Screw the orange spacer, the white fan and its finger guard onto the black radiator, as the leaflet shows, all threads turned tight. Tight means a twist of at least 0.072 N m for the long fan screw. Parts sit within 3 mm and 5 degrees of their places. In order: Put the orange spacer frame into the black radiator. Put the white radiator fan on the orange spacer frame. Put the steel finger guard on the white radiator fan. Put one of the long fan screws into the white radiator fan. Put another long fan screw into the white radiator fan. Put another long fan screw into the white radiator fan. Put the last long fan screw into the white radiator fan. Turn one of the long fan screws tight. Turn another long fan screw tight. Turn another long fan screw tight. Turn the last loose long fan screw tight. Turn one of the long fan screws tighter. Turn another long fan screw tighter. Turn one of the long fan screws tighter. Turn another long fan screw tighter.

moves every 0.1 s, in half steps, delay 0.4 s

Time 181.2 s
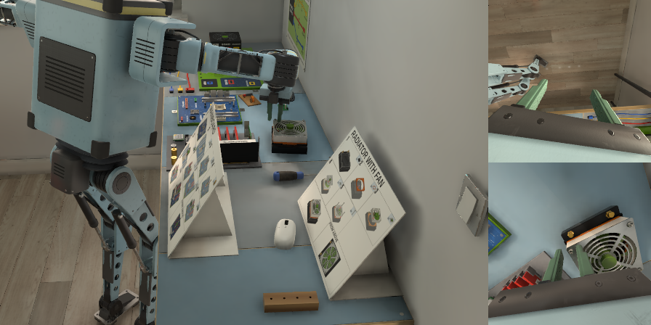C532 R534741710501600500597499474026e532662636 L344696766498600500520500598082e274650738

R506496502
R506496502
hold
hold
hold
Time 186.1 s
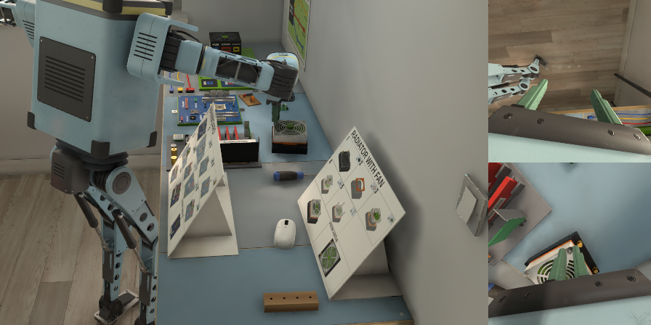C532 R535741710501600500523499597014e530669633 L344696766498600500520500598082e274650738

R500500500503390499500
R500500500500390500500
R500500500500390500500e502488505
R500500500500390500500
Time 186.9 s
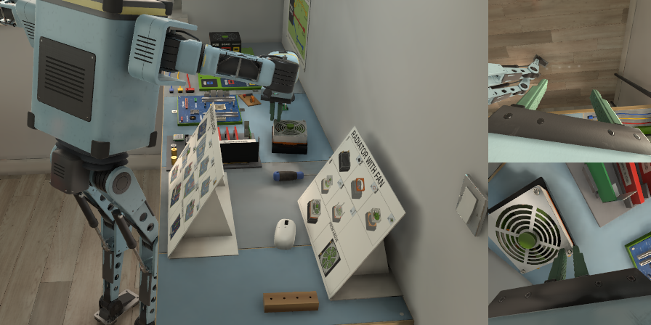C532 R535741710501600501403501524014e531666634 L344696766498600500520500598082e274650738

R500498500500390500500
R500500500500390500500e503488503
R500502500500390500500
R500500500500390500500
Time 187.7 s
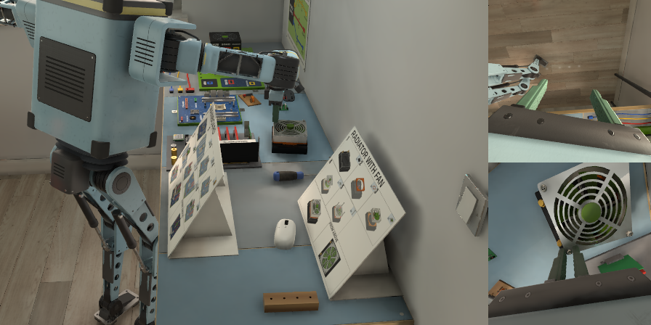C532 R535741710501600501496501400014e532663635 L344696766498600500520500598082e274650738

R499500502500390500500e501490504
R500500500500398500500
R500500500500436500500
R501502498500478500500
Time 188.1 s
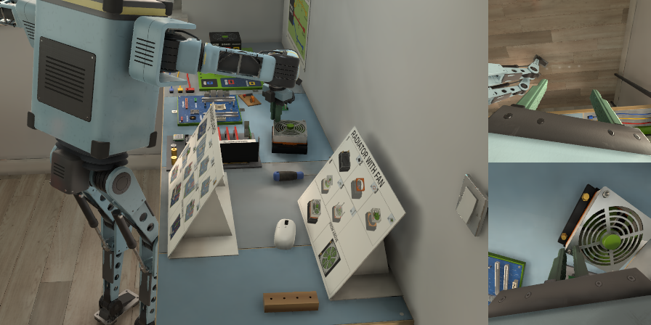C532 R535740710501600501572500431014e532663635 L344696766498600500520500598082e274650738

hold
R500500500
R500500500500508500486
R500500500500546500500
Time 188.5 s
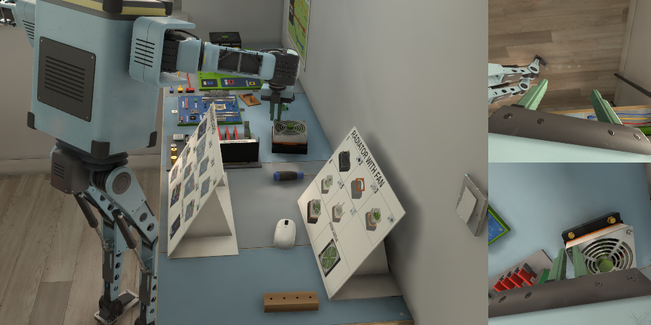C532 R535740710501600500599499483014e532661636 L344696766498600500520500598082e274650738

R500500500500588500500
R500500500500608500500
R500500500500610500500
R500500500499610502500e500500500
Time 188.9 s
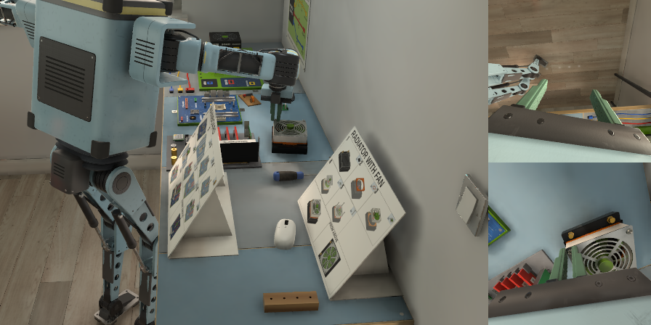C532 R535740710501600501597499477009e532661636 L344696766498600500520500598082e274650738

R500500500499610502500
R500500500500610500500
R499500502500610500500
R499500502500610500500
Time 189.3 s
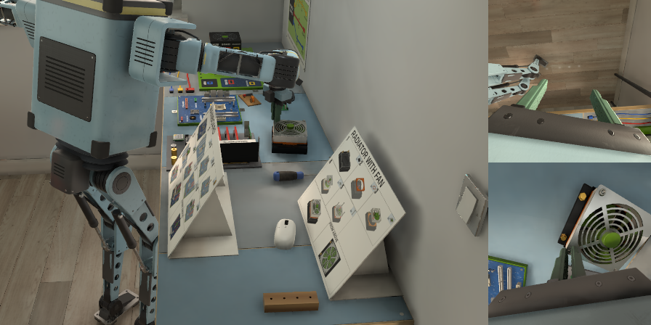C532 R535740710501600501551500414008e532663635 L344696766498600500520500598082e274650738

R499500502500610500500
R499500502500610500500
R499500502500612500500e500500500
R499500502502612501500
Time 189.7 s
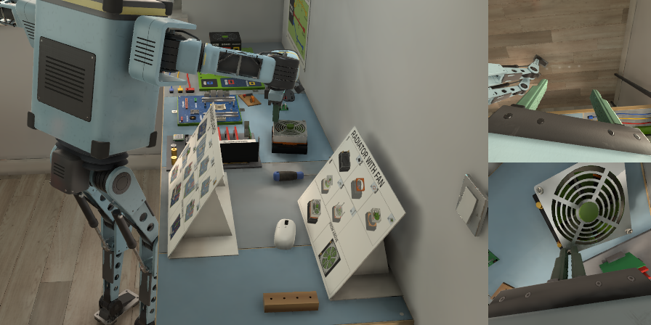C532 R535741710501600500471501404008e532664635 L344696766498600500520500598082e274650738

R499500502502610501500
R499500502500610500500
R499500502500610500500
R501500503500610500500
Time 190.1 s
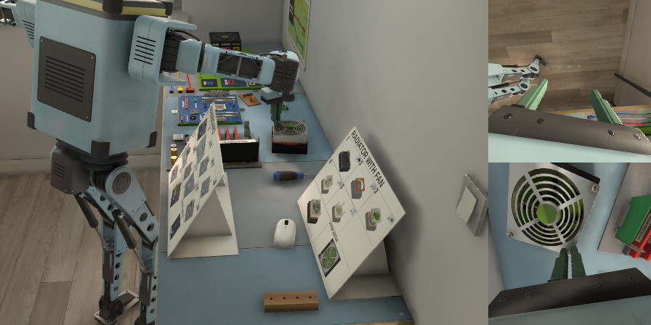C532 R535741710501600500409501458008e531665635 L344696766498600500520500598082e274650738

R501500503500610500500e500502500
R502500501502610501500
R502500501502610501500
R502500501500610500500
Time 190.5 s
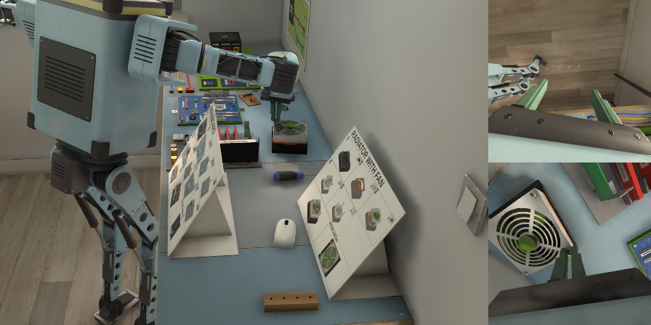C532 R535741710501600500408501539008e531666634 L344696766498600500520500598082e274650738

R500500500500610500500
R500500500500610500500
R501500498499612502500e497502501
R501500498499612502500
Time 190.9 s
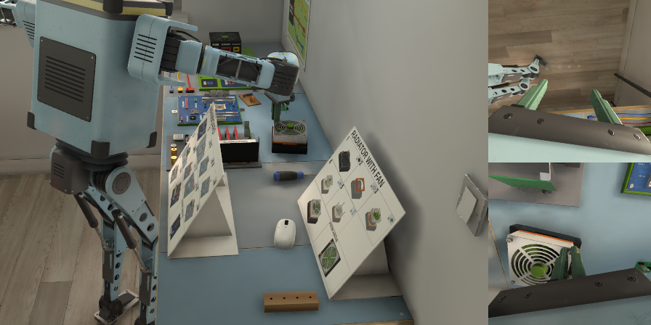C532 R535741710501600501467499595008e531668634 L344696766498600500520500598082e274650738

R501500498497610501500
R501500498498610499500
R501500498500602500500
R501500498500564500500
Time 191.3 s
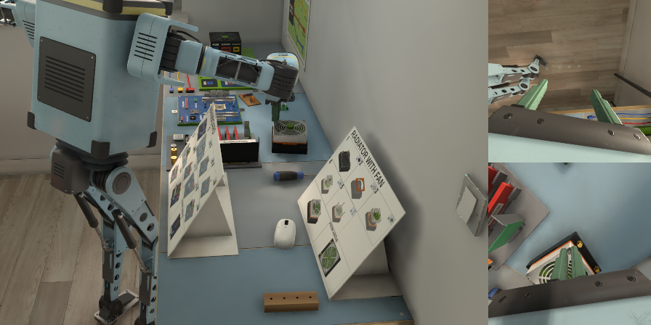C532 R535741710501600501549498587008e530669633 L344696766498600500520500598082e274650738

hold
hold
R501500498499500502500
hold
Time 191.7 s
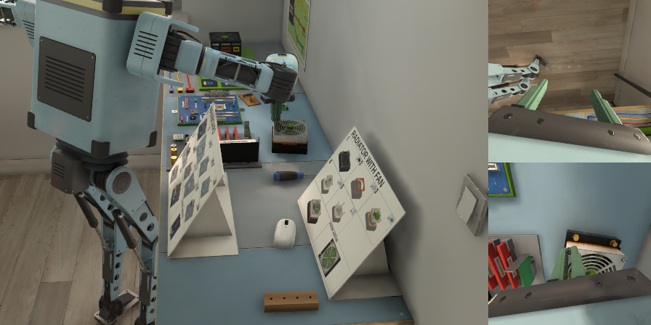C532 R535741710501600501596498529008e530671633 L344696766498600500520500598082e274649738

hold
R501500498498452499510
R501500498499406497506e505488504
R500500500500390500500
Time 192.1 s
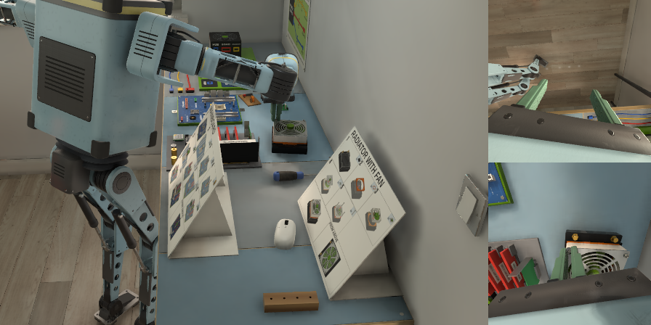C532 R535741710501600501597499525008e530671633 L344696766498600500520500598082e274649738

R498500499500390500500
R500500500500390500500
R500500500500390500500
R499500502502390501500
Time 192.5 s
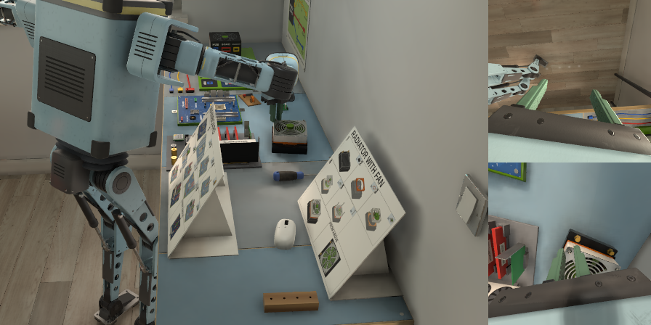C532 R535741710501600501576499564014e530670633 L344696766498600500520500598082e274650738

R500500500502390501500e504486501
R500500500501390498500
R500500500501390498500
R500500500500388500500
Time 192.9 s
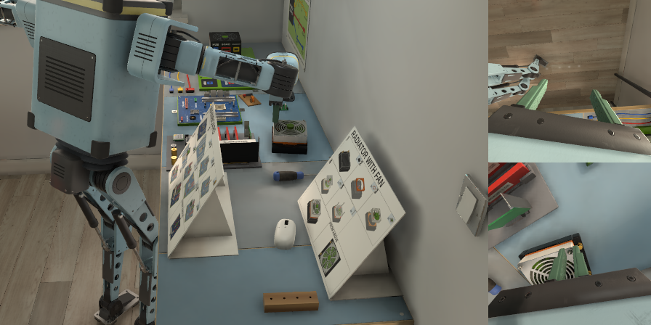C532 R535741710501600500504500600014e530669634 L344696766498600500520500598082e274650738

R500500500500388500500
R500500500500390500500
R500500500500390500500
R500500500500390500500e501488503
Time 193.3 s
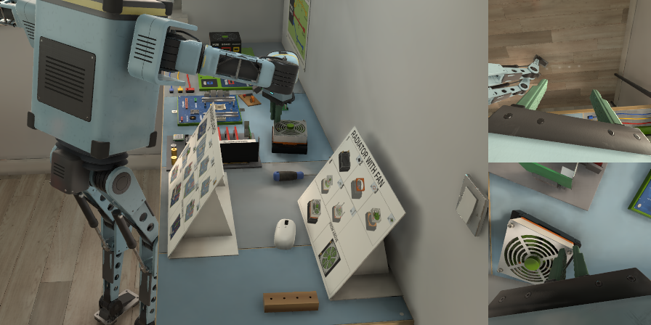C532 R535741710501600501428500570014e531667634 L344696766498600500520500598082e274650738

R500500500500390500500
R499500502502390501500
R500500500502390501500
R500500500501390498500
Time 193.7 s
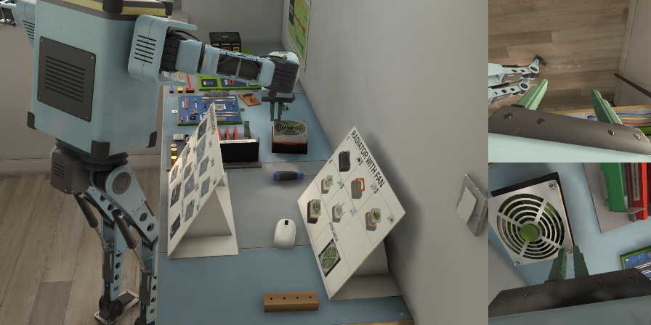C532 R535741710501600500400501493014e531666634 L344696766498600500520500598082e274650738

R500500500501390498500
R500500500500390500500
R500500500500390500500e502488505
R500500500500390500500
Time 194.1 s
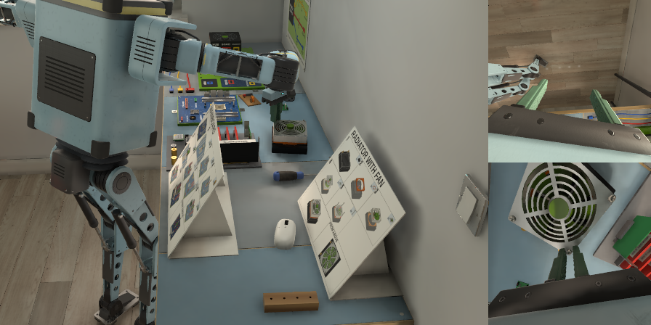C532 R535741710501600501438501421014e531664635 L344696766498600500520500598082e274649738

R500500500500390500500
R500500500500390500500
R500500500501390498500
R500500500501390498500
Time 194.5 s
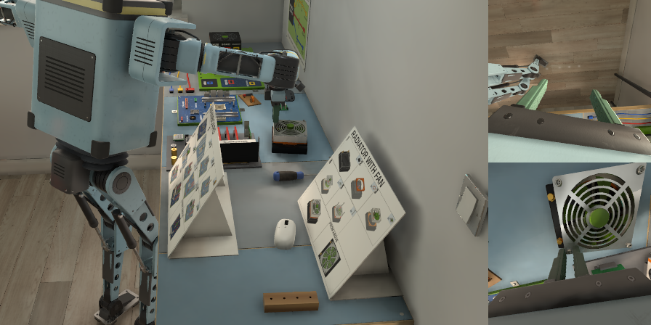C532 R535741710501600501517501401014e532663635 L344696766498600500520500598082e274650738

R500500500500396500500
R502500501500436500500
R499500502500478500500
hold
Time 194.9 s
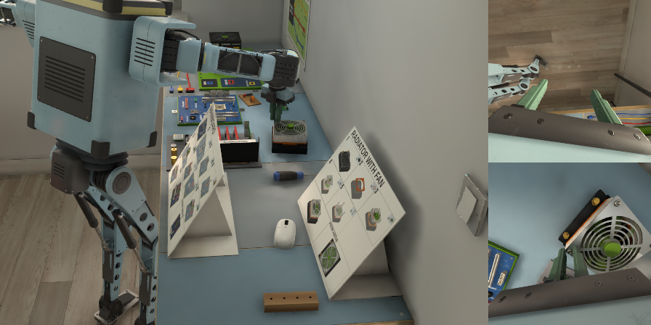C532 R535741710501600501578500438014e532662635 L344696766498600500520500598082e274650738

R500500500
R500500500500508500486
R500500500500546500500e502496501
R500500500500588500500
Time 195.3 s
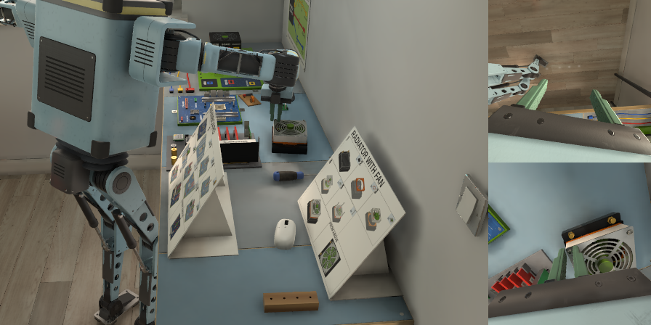C532 R535741710501600501599499483014e532662636 L344696766498600500520500598082e274650738

R500500500500608500500
R500500500499610502500
R500500500499610502500
R500500500500610500500
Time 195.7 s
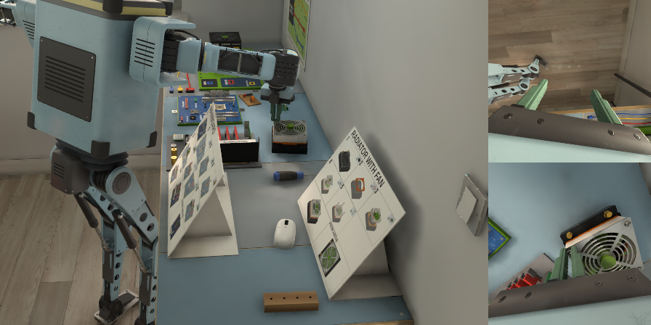C532 R535741710501600501592499460008e532662636 L345696766498600500520500598082e274650738

R500500500500610500500e500500500
R500500500500610500500
R500500500500610500500
R500500500500610500500
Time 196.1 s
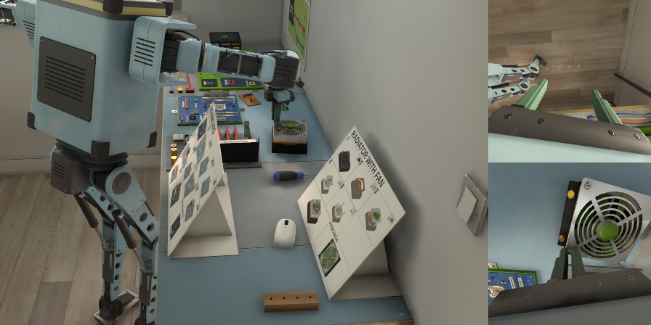C532 R535741710501600500532500405008e532663635 L344696766498600500520500598082e274650738

R500500500500610500500
R500500500499610502500
R500500500499610502500
R500500500500610500500e500500500
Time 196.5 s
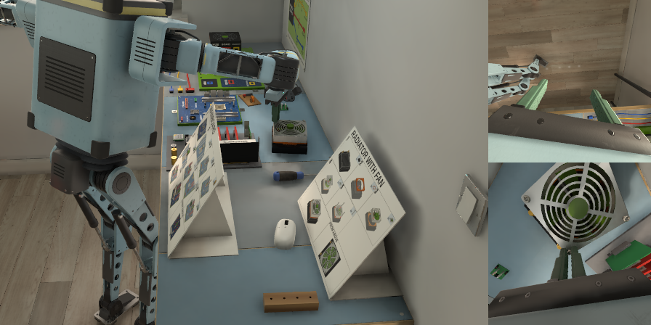C532 R535741710501600501451501413008e532664635 L344696766498600500520500598082e274650738

R500500500500610500500
R500500500500612500500
R500500500500612500500
R500500500500610500500
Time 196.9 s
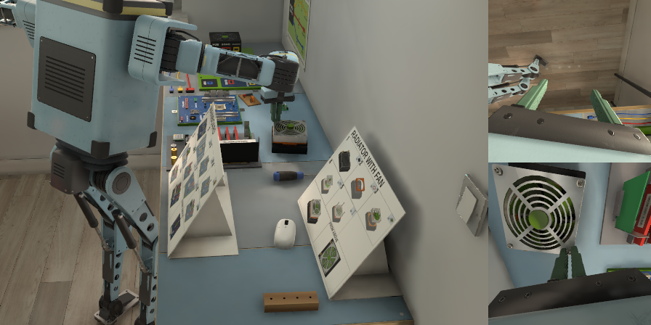C532 R535741710501600500403501478008e531666635 L344696766498600500520500598082e274650738

R500500500500610500500
R500500500500610500500e498502499
R500500500500610500500
R500500500500610500500
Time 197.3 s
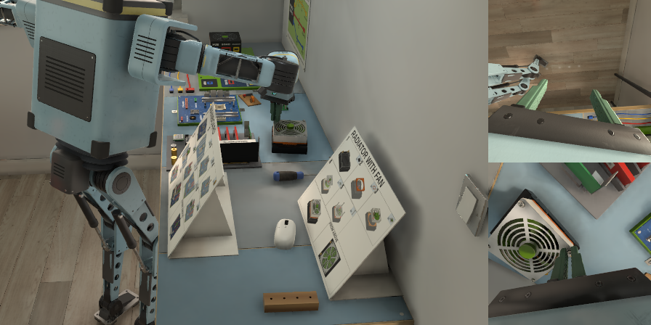C532 R535741710501600500418501558008e531667634 L344696766498600500520500598082e274650738

R500500500500610500500
R501500498500610500500
R501500498500610500500
R501500498500610500500e501502498
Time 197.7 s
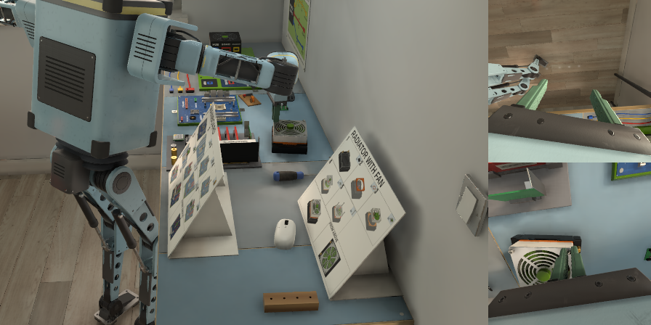C532 R535741710501600500488500599008e531668634 L344696766498600500520500598082e274649738

R501500498500610500500
R501500498500604500500
R501500498500564500500
R501500498500522500500
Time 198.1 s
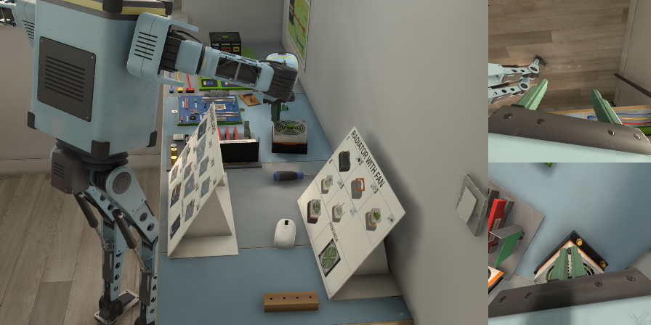C532 R535741710501600500565499576008e530670633 L344696766498600500520500598082e274650738

hold
R501500498500500500500
R501500498500492500510
R501500498500454500506
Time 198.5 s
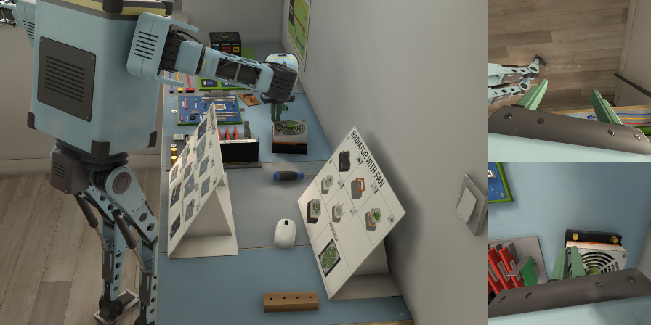C532 R535741710501600501597498526008e530671633 L344696766498600500520500598082e274650738

R501500498500412500500
R500500500500392500500
R499500502500388500500e502488505
R499500502500388500500
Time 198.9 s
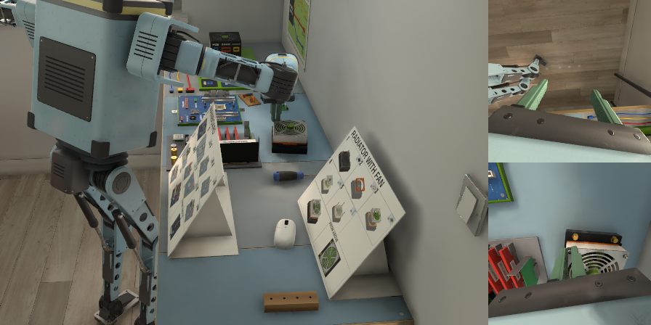C532 R535741710501600501596498527009e530671633 L344696766498600500520500598082e274650738

R499500502500390500500
R500502500500390500500
R500500500502390501500
R500500500502390501500
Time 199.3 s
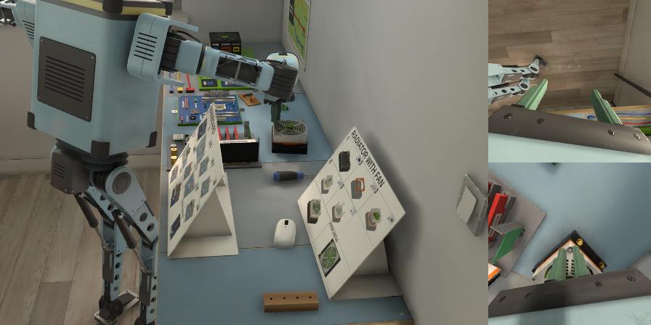C532 R535741710501600500543499590014e530669633 L344696766498600500520500598082e274650738

R500500500501390498500e503488503
R500500500501390498500
R500500500500388500500
R500500500500388500500
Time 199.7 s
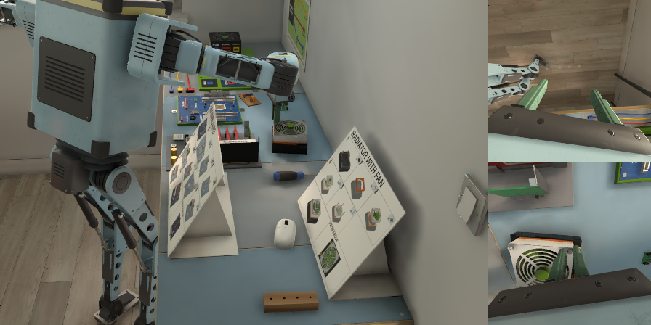C532 R535741710501600501462500593014e530668634 L344696766498600500520500598082e274650738

R501500503500390500500
R499500502500390500500
R500500500502390501500e504488501
R500500500502390501500
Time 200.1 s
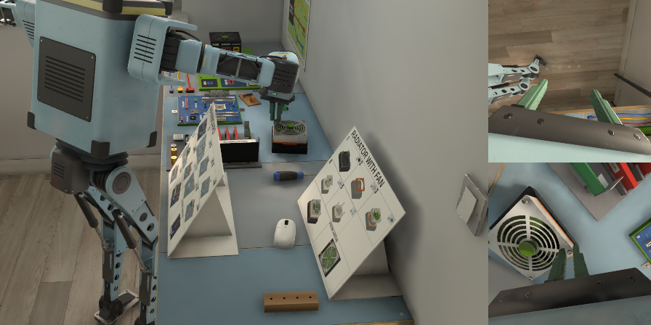C532 R535741710501600500406501533014e531666634 L344696766498600500520500598082e274650738

R500500500501390498500
R500500500500390500500
R500500500500390500500
R500500500500390500500
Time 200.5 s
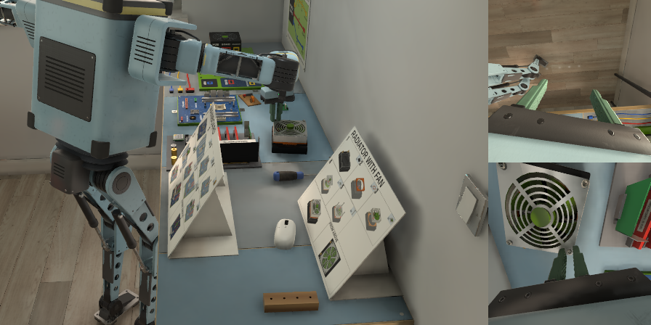C532 R535741710501600501412501452014e531665635 L344696766498600500520500598082e274650738

R500500500501396498500
R500500500500436500500
R500500500500478500500
R500500500500496500500
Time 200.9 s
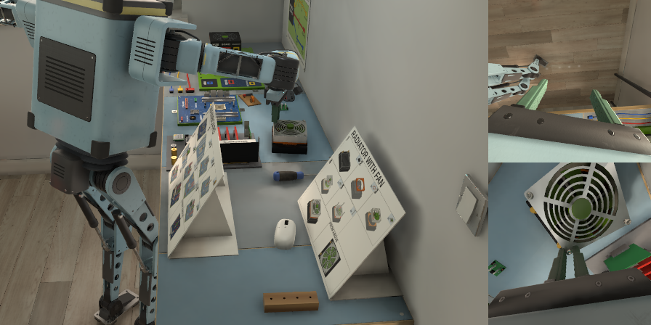C532 R535741710501600501476501403014e532664635 L344696766498600500520500598082e274650738

hold
hold
R500500500500548500486e499496502
R500500500500594500500
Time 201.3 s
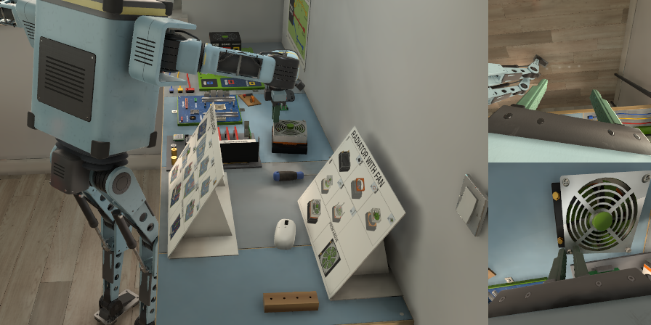C532 R535741710501600501516501401014e532664635 L344696766498600500520500598082e274650738

R500500500500608500500
R500500500499610502500
R500500500499612502500
R500500500500610500500
R500500500500610500500e500500500
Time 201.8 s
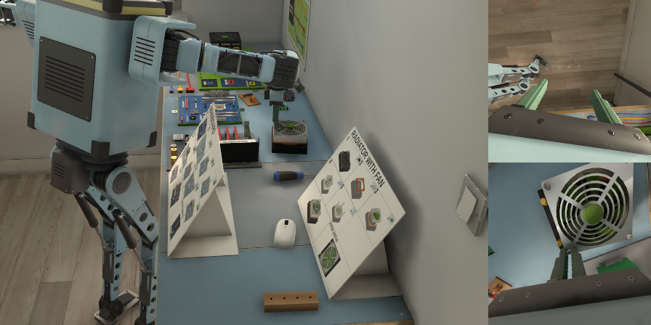C532 R535741710501600501481501402008e531663635 L344696766498600500520500598082e274649738

R500500500500610500500
R500500500500610500500
R500500500500610500500
R500500500500612500500
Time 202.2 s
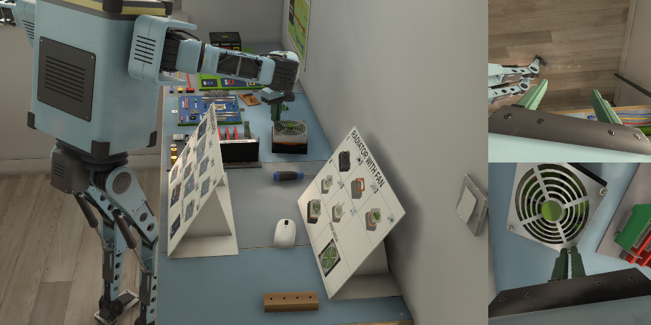C532 R535741710501600501415501448007e531665635 L344696766498600500520500598082e274649738

R500502500499612502500
R500502500499610502500
R500502500500610500500e500502500
R500502500500610500500
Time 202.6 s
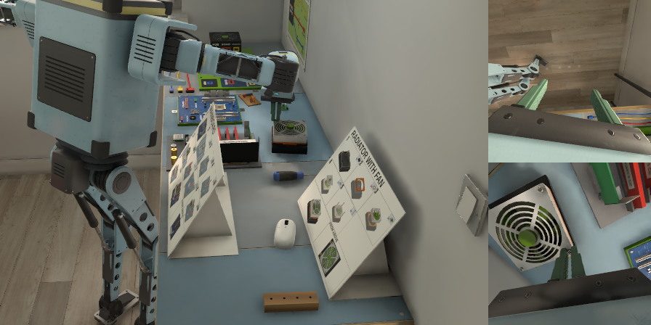C532 R535741710501600501404501528007e531666634 L344696766498600500520500598082e274649738

R500502500500606500500
R500500500500462500500
hold
hold
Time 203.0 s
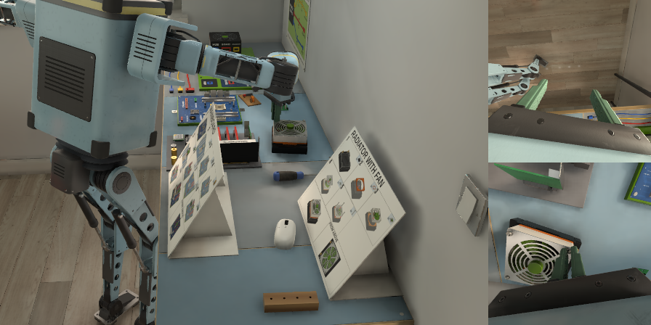C532 R535741710501600501457500590007e531667634 L344696766498600500520500598082e274649738

hold
hold
R502500501500454500510
R500500500501408498507
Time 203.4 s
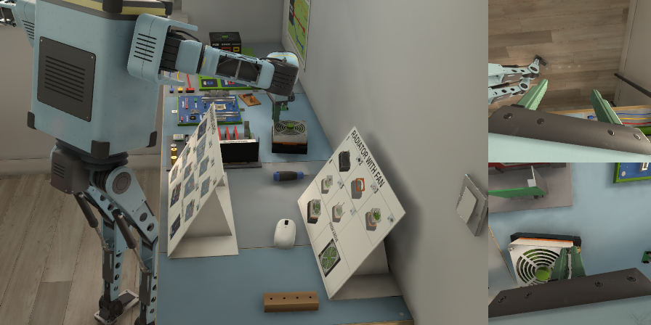C532 R535741710501600501465500594008e531668634 L344696766498600500520500598082e274650738

R499500502501392498500
R500500500500390500500
R500500500500388500500e503488503
R500502500500388500500
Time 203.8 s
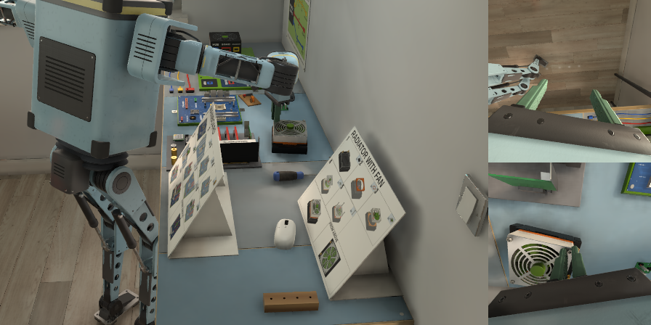C532 R535741710501600501449500586017e531667634 L344696766498600500520500598082e274650738

R500502500500390500500
R500504500500390500500
R500504500501390498500
R500506500501398498500
